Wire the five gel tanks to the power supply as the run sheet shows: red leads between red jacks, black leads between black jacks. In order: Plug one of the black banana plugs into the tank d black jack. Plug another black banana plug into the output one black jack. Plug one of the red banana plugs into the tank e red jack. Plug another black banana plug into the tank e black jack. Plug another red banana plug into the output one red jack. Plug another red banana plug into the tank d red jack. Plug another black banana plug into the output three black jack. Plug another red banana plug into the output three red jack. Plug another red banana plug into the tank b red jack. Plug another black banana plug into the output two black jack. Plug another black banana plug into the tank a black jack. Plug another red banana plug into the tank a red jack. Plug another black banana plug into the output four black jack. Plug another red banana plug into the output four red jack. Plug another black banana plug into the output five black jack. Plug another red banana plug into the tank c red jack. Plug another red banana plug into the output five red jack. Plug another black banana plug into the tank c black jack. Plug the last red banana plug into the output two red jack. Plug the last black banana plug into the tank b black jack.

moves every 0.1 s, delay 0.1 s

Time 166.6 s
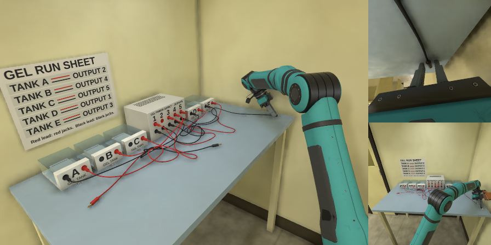C524 R616627545554581478538500592025

hold
R500497499
hold
R499493498
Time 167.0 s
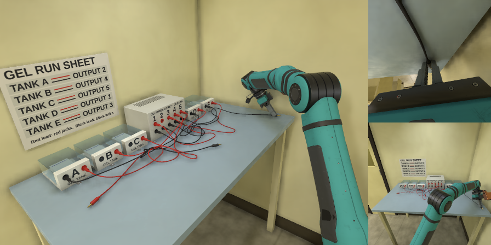C524 R616626545554581478538500592011

R495485495500499500500
R483474487500497500500
R467465476500493500500
R452463466500488500500
